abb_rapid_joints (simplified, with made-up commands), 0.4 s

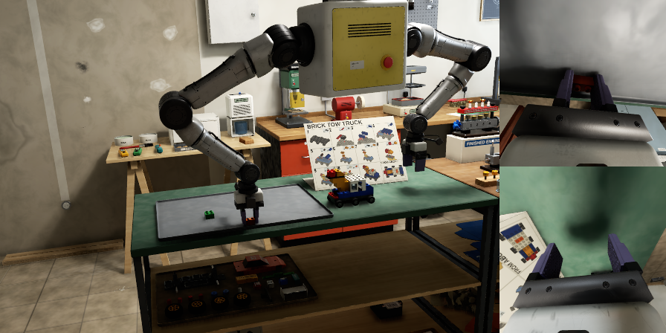R joints 18 82 -91 125 24 -46 -6, 140 -400 923, 0 0 -100, -98 18 0, 76. L joints 35 62 -116 115 15 -49 79, 145 325 843, 0 0 -100, -22 -97 0, 31. Torso joints 565. Camera -1247 892 1436, 89 -37 -26, -40 -92 -6
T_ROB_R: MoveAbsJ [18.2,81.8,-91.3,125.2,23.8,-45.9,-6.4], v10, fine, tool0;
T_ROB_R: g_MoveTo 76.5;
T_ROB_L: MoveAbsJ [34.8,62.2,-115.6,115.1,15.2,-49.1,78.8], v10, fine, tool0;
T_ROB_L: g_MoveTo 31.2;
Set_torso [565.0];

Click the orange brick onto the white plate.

T_ROB_L: MoveAbsJ [35.4,63.0,-115.6,117.2,15.5,-50.5,78.1], v30, fine, tool0;
T_ROB_L: g_MoveTo 0.2;
